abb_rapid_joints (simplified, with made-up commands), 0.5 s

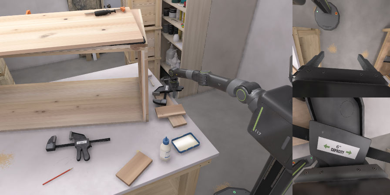R joints 1 73 19 -96 74 -58, 187 -840 900, 1 0 -100, -20 -98 0, 76. L joints 12 146 130 145 -69 25, 310 319 1286, 0 0 -100, 0 100 0, 110. Torso joints 792. Camera 928 413 1998, -30 -73 -62, -92 39 -2
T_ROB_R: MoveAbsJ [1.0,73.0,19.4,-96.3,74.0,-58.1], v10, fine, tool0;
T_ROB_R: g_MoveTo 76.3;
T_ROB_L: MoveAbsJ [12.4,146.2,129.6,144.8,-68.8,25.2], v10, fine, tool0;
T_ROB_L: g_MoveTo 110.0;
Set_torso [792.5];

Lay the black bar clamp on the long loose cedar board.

T_ROB_R: MoveAbsJ [-0.8,73.1,21.8,-95.8,73.7,-56.5], v20, fine, tool0;
T_ROB_R: g_MoveTo 108.3;
T_ROB_L: MoveAbsJ [12.4,146.2,129.6,144.7,-68.9,25.2], v10, fine, tool0;
